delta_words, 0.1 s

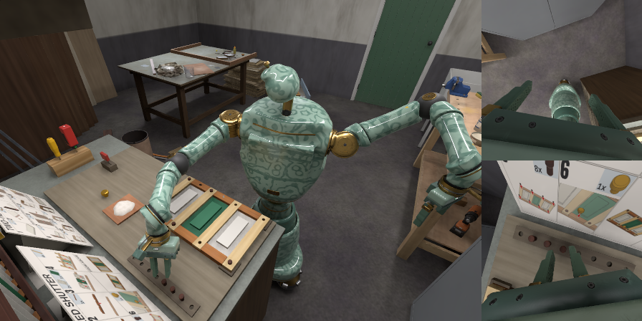R -237 734 382, -2 94 -33, -100 0 7, 28. L 629 610 512, 0 100 0, -91 0 -42, 110. Base. Camera 827, 1 61 80, 100 -1 0

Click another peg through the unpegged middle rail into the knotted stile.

R down 5 near 4 tipnear 1 L right 0 B500500500
